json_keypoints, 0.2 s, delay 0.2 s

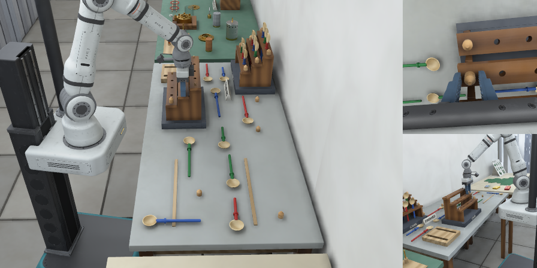R 406 241 1021, 0 0 -100, -20 98 0, 29. Base. Camera 722 -1274 1969, -12 79 -60, 99 16 0
{"arm": {"points": [405.8, 241.3, 1141.4, 410.4, 216.9, 1021.4, 400.7, 265.4, 1021.3]}, "base": [0.0, 0.0, 0.000]}

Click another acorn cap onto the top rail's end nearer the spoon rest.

{"arm": {"points": [407.1, 241.8, 1166.0, 411.5, 217.1, 1046.1, 401.9, 265.6, 1046.0]}, "base": [0.2, 0.0, 0.000]}
